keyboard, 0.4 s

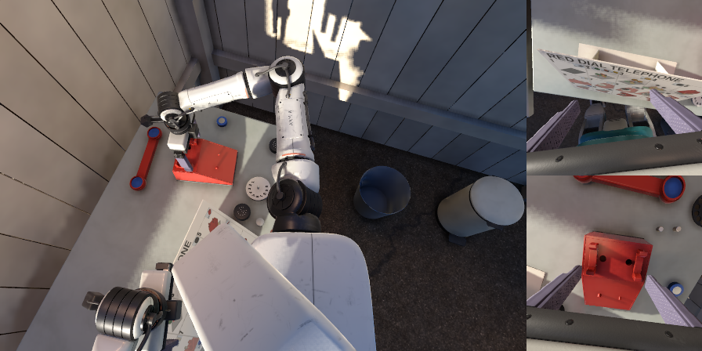R -245 931 447, -1 100 0, 11 0 99, 116. L -200 740 -22, 0 100 0, 3 0 100, 128. Base. Camera 1058, -1 93 36, 100 1 0

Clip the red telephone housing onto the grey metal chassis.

R> d3 r3
